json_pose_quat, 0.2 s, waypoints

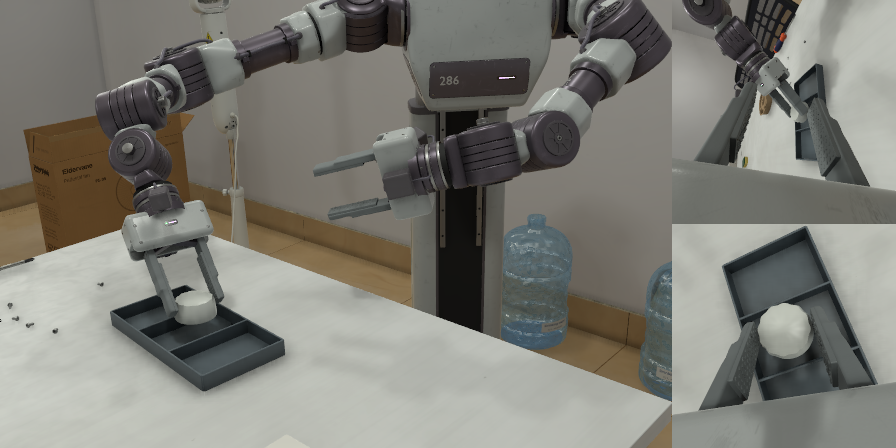R 613 -463 50, 57 35 -74, 52 -85 0, 53. L 531 -288 171, -23 -94 -25, -2 26 -96, 54. Camera 1524 -270 488, -94 0 -34, 1 100 -4
{"right": {"position": [0.613, -0.463, 0.050], "rotation": [0.099, -0.898, -0.254, -0.346], "gripper": 0.053}, "left": {"position": [0.531, -0.288, 0.171], "rotation": [0.096, -0.062, -0.789, 0.604], "gripper": 0.054}}

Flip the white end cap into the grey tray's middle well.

{"right": {"position": [0.617, -0.467, 0.049], "rotation": [0.098, -0.898, -0.254, -0.346], "gripper": 0.044}}
